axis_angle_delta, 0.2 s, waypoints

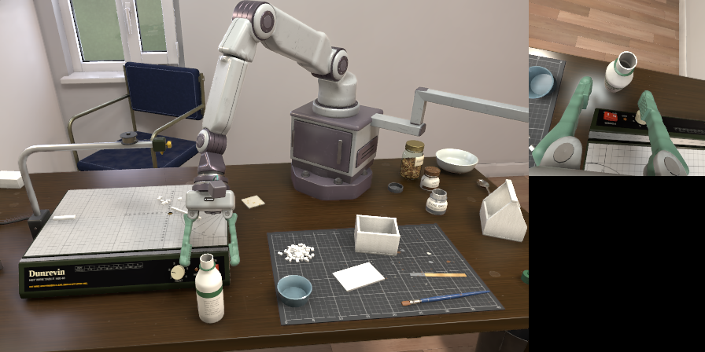R 554 46 850, 50 38 -77, 60 -80 0, 74. Camera 965 473 1330, -71 -52 -47, -59 81 0

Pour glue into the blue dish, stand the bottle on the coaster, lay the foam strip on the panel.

position: 2.5 2.1 -3.2; rotation: -0.65 -0.76 -0.04 0.2
